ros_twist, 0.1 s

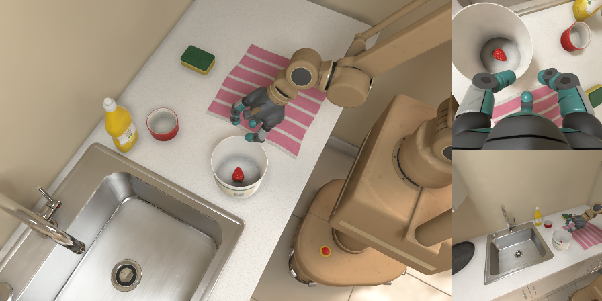R 476 151 1060, 37 42 -83, 67 -74 -8, 40, tips 0 -30 119, 26 15 120, -26 15 119. Camera 298 599 1941, 20 -37 -91, -88 -48 0

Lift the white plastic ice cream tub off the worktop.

twist: {linear: {x: 0.007, y: 0.049, z: -0.069}, angular: {x: 0.00, y: 0.00, z: 0.00}}
gripper: {position: 0.035}
thumb: {thumb_x: 0.000, thumb_y: 0.040, thumb_z: 0.000}
index: {index_x: -0.030, index_y: -0.010, index_z: 0.000}
middle: {middle_x: 0.033, middle_y: -0.018, middle_z: 0.000}
